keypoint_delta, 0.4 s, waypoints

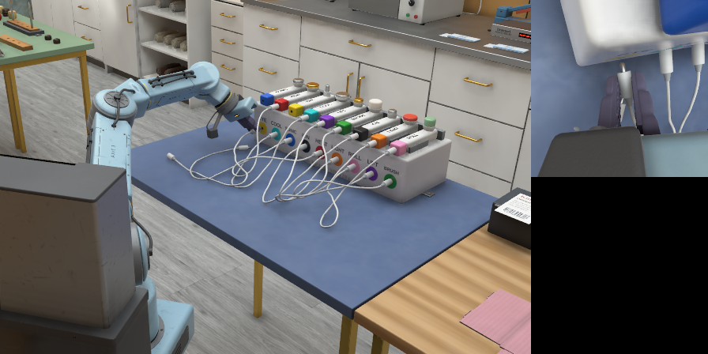R -21 655 1645, 68 73 7, 59 -50 -63, 12. Camera 706, 1 44 90, 100 -2 0

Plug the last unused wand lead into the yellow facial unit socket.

R514501514507493492493505508
